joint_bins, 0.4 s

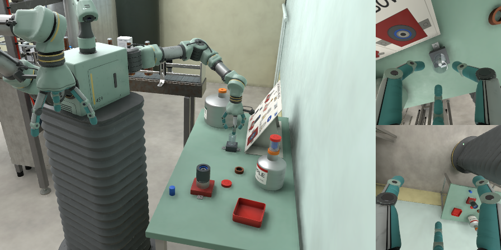R joints -2 133 17 105 -81 110 77, 345 -392 1282, 0 0 -100, 0 100 0, 142, tips 0 -82 147, 71 41 147, -71 41 147. L joints 94 71 -120 88 -109 76 -66, 436 515 881, 0 0 -100, 49 -87 0, 63, tips 0 40 146, 34 -20 146, -34 -20 147. Torso joints 418. Base. Camera 1044 -887 1680, -47 75 -46, 84 54 1

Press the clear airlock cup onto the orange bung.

128 128 128 128 128 128 128 255 128 128 128 128 128 128 128 128 128 127 128 128 128 128 127 129 114 128 128 128 128 128 128 128 128 128 128 128 128 128
